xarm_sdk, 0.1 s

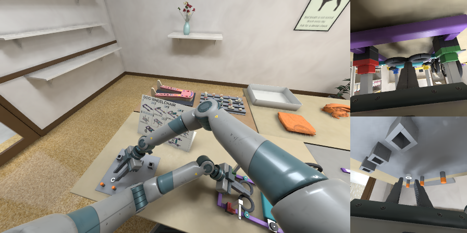R 387 316 42, -36 68 -65, -88 -47 0, 35. L 300 -350 43, -33 -81 -48, 93 -38 0, 0. Base. Head 0 43. Camera 138 1 710, 73 0 -68, 0 -100 0
right.set_servo_cartesian([386.5, 316.4, 41.9, -179.9, 49.8, -62.2])
right.set_gripper_position(235)
left.set_servo_cartesian([300.0, -349.7, 43.5, 179.8, 61.0, 67.7])
left.set_gripper_position(0)
base.move(0.0, 0.0, 0.0)
head.move(-0.1, 42.8)

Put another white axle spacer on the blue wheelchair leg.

right.set_servo_cartesian([382.6, 323.8, 35.8, -180.3, 50.5, -62.5])
left.set_servo_cartesian([299.6, -349.7, 38.4, 180.1, 60.2, 67.9])
left.set_gripper_position(33)
